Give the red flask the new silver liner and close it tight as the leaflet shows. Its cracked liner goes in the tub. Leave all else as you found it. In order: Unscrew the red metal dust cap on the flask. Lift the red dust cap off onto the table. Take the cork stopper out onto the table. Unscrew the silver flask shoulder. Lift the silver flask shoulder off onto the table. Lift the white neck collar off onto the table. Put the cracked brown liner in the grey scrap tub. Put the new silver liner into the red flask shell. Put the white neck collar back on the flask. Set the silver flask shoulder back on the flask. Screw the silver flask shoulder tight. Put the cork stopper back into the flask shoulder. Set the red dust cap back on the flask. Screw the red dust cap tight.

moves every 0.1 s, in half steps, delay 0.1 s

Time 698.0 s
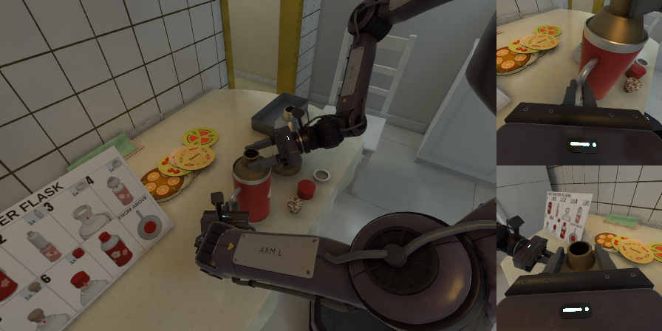C544 R493614373404526488488500599052e581552439 L481642357505547588600500494011e534558271

R504500499501500502460
R504500499500500500490
R502494499500500500490
R504476499500500500490
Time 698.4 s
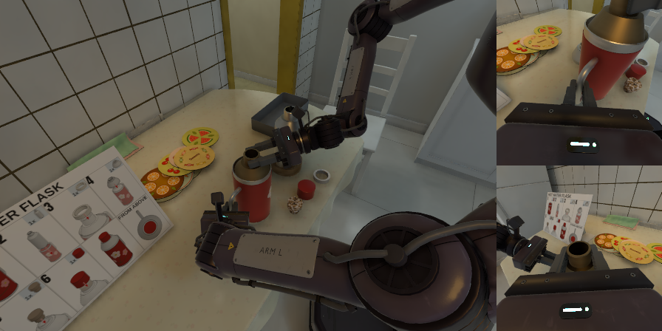C544 R493614373404525488488500599043e581553439 L481642356505547588600500494011e534558271

R502450499
R501426497500500500500
R501410497e501458529
R503400497e503452530
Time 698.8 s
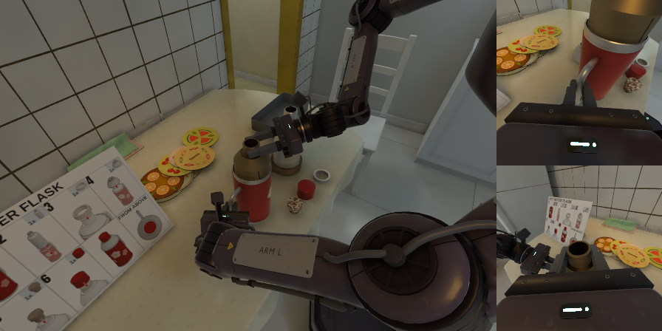C544 R493603373404526488488500599043e582548443 L481642357506547588600500494011e534558271

R501392497e508450531
R502388499e511452530
R502388499e515454527
R502390499e516454524
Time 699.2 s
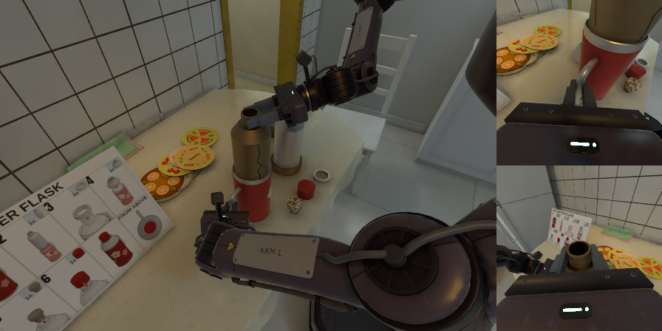C544 R493580373404527489488500599042e583538450 L481642357506547588600500494011e534558271

R497398503501498502500e520450525
R483424520507498496500
R470448537512498490500
R463462549514498485500
